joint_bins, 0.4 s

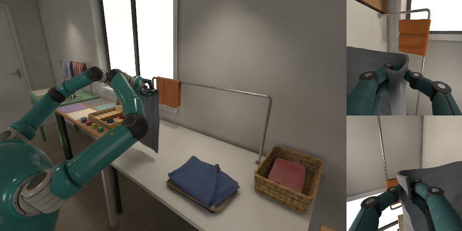R joints 142 56 -67 88 58 -85 -118, 673 -95 454, 91 -1 -42, -42 1 -91, 0, tips 0 -7 146, 12 3 147, -12 4 148. L joints 142 56 -67 88 58 -84 -119, 680 100 448, 90 1 -43, 43 -1 90, 0, tips 0 5 141, 12 -7 144, -12 -6 144. Torso joints 359. Base. Camera -13 -823 695, 71 60 -36, 64 -76 0

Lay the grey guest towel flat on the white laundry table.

123 129 127 123 127 134 124 0 128 128 128 128 128 128 128 128 128 126 120 126 117 126 132 126 0 128 128 128 128 129 128 128 128 128 128 128 128 128
